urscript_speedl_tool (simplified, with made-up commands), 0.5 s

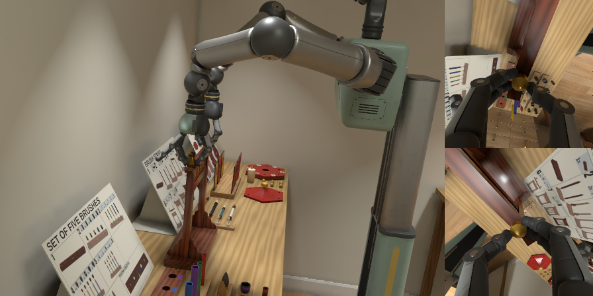R -18 387 1568, 1 100 0, -71 1 71, 22, tips 0 -20 145, 23 13 147, 0 19 147, -23 100 131. L -59 390 1314, 0 100 0, 100 0 8, 20, tips 0 21 145, 23 -10 148, 0 -17 147, -23 -99 133. Base. Camera 743, 2 25 97, 100 -9 0

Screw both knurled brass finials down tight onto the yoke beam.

right: speedl(in_tool([0.000, 0.000, 0.000, 0.00, 0.00, 0.00]), a=5)
right: rq_move(183)
right: set_thumb([0.000, -0.014, 0.000])
right: set_index([0.000, 0.032, -0.001])
right: set_middle([0.000, 0.014, 0.000])
right: set_ring([0.000, 0.002, -0.002])
left: speedl(in_tool([0.000, 0.000, 0.000, 0.00, 0.00, 0.00]), a=5)
left: rq_move(250)
left: set_thumb([0.000, -0.013, -0.006])
left: set_index([0.000, 0.010, -0.005])
left: set_middle([0.000, 0.009, -0.004])
left: set_ring([0.000, 0.024, 0.021])
set_base([0.000, 0.000, 0.000])
